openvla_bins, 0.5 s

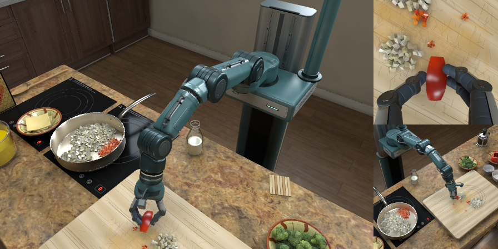R -109 257 820, -14 93 34, -99 -16 4, 21, tips 0 -18 122, 10 16 123, -10 18 124. Camera 816, 0 -75 -66

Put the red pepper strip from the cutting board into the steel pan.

89 71 160 127 137 129 15 128 128 128 128 128 128 128 128 128
